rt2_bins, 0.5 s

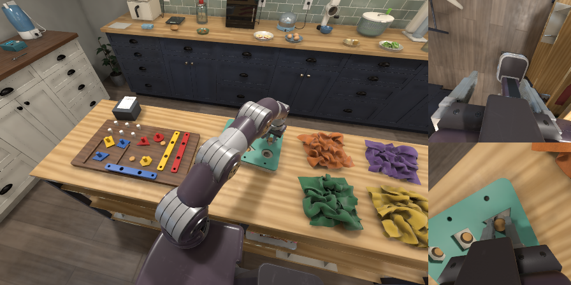R -218 -711 56, -10 -18 -98, -89 45 1, 25. L 315 231 187, 0 0 -100, 0 -100 0, 94. Base. Head -78 51. Camera -46 -76 752, 13 -61 -78, -98 -21 0

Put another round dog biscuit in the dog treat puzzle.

0 128 128 126 128 128 128 135 128 128 128 128 128 128 0 128 128 128 128 128
